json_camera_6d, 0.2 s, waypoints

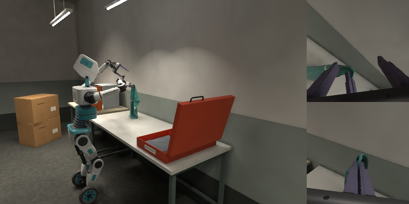R -267 -193 2503, 51 20 83, 84 10 -54, 3. L -359 -363 2535, 81 52 27, 59 -73 -36, 102. Base. Camera 1512, 1 -98 -19
{"right": {"position": [-0.267, -0.193, 2.503], "rotation": [0.194, -0.974, 0.114, 0.836, 0.103, -0.539], "gripper": 0.003}, "left": {"position": [-0.359, -0.363, 2.535], "rotation": [-0.010, -0.450, 0.893, 0.586, -0.726, -0.359], "gripper": 0.102}, "base": [0.000, 0.000, 0.000]}

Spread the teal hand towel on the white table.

{"right": {"position": [-0.262, -0.204, 2.491], "rotation": [0.190, -0.972, 0.139, 0.867, 0.100, -0.488], "gripper": 0.000}, "left": {"position": [-0.377, -0.354, 2.540], "rotation": [0.065, -0.535, 0.843, 0.541, -0.691, -0.480], "gripper": 0.104}, "base": [0.000, 0.000, 0.000]}
